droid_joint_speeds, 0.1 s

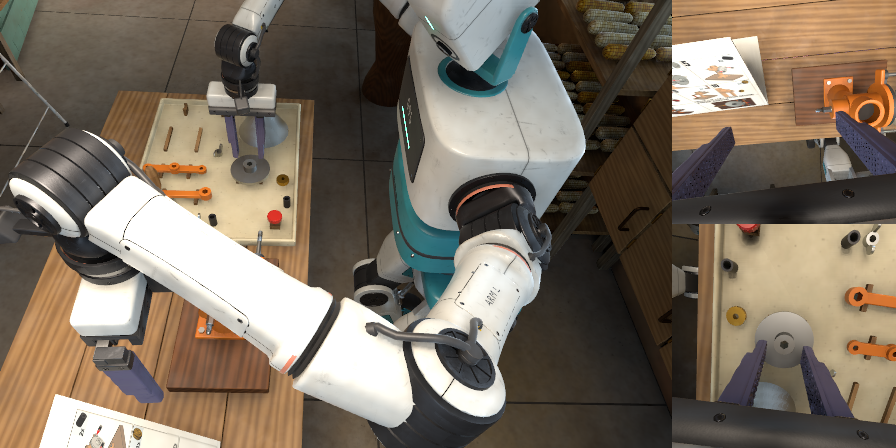R joints 118 36 -126 108 -73 66 -29, 436 -178 79, 0 0 -100, 100 0 0, 44. L joints 134 50 -114 80 -65 106 -150, 470 350 311, 0 0 -100, 4 -100 0, 128. Torso joints 355. Base. Camera 305 577 835, -6 -59 -80, -100 2 6

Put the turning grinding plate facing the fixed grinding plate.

[-0.11, -0.02, -0.04, 0.00, -0.11, -0.10, 0.04, 0.66, 0.00, -0.01, 0.00, -0.01, 0.00, 0.00, 0.00, 0.00, -0.001, 0.000, 0.000, 0.00]
